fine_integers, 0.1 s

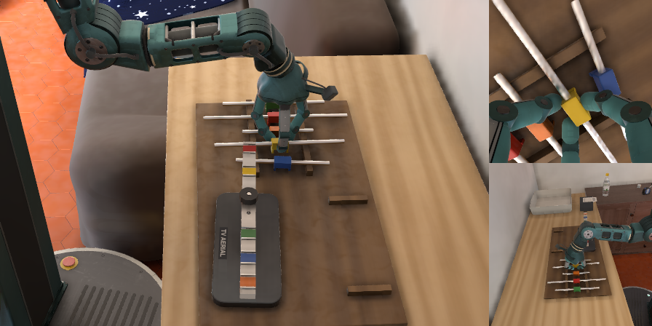R 484 91 41, 4 -17 -99, -71 -70 9, 21, tips 0 -19 152, 18 10 153, -15 9 151. Camera 596 -924 916, -13 72 -68, 98 20 2
48437,9099,4099,27711,-11492,1554,2138,0,-1879,15181,1785,1031,15294,-1522,879,15106

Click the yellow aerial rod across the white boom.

48427,9099,4410,27706,-11495,1539,683,0,-1219,14900,560,316,14681,-928,582,14812
